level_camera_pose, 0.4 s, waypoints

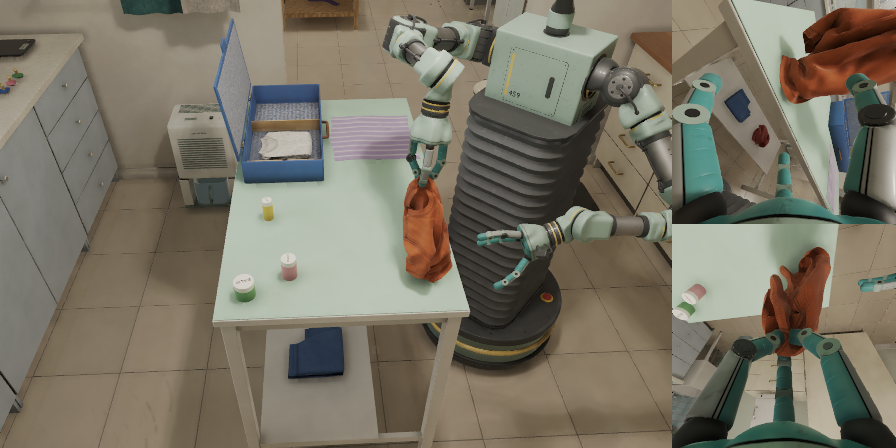R 194 735 991, -10 96 -25, 80 -7 -60, 1, tips 0 -6 148, 8 7 148, -8 5 148. L 383 969 979, -93 37 -7, -36 -92 -17, 142, tips 0 81 147, 70 -40 147, -70 -40 147. Base. Camera 1855, 0 66 75, 100 1 0
R549684498490596475580493440001t500500500i500500500m500500500 L596742495407537493464408483142t500500500i500500500m500500500 B500500500

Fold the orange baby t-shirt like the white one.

R549684498490596475580493440029t500525484i472481477m530483476 L596742495408537493464408483142t500500499m499499500
